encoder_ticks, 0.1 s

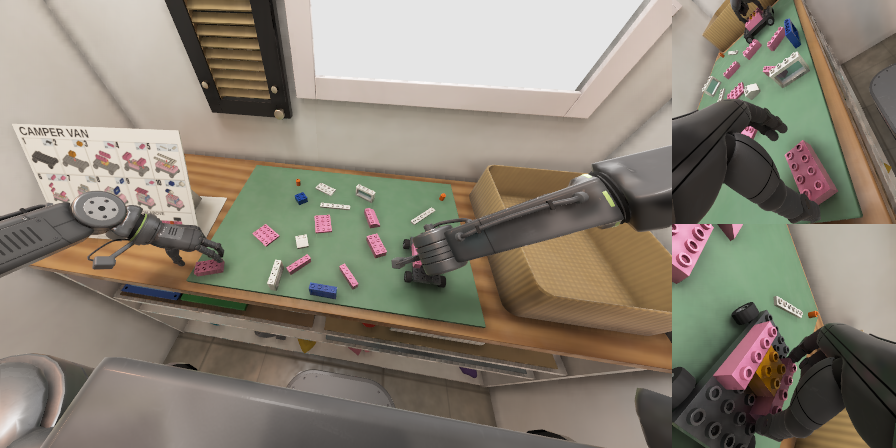R joints 113 29 -140 129 46 -79 104, 443 -189 58, -1 -41 -91, 100 -2 0, 39, tips 10 5 104, 11 74 105, 5 38 53, -9 36 47, -18 35 43. L joints 85 99 -103 114 120 -55 -72, 344 376 64, 1 0 -100, -33 95 0, 74, tips 13 4 104, 20 -83 105, 5 -83 105, -8 -34 56, -18 -33 50. Torso joints 675. Base. Head 8 51. Camera 125 14 540, 62 9 -78, 15 -99 0
3329,2379,453,3517,2572,1155,3236,39,10,5,104,11,74,105,5,38,53,-9,36,47,-18,35,43,3014,3177,871,3346,3409,1418,1231,74,13,4,104,20,-83,105,5,-83,105,-8,-34,56,-18,-33,50,675,0,0,2048,2145,2631

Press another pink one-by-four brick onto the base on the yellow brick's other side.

3313,2380,444,3505,2557,1164,3238,24,14,40,98,15,40,99,5,38,53,-8,36,47,-18,34,43,3015,3173,873,3345,3407,1417,1236,74,13,4,105,20,-83,106,5,-83,105,-9,-34,55,-17,-33,51,674,0,0,2048,2143,2631
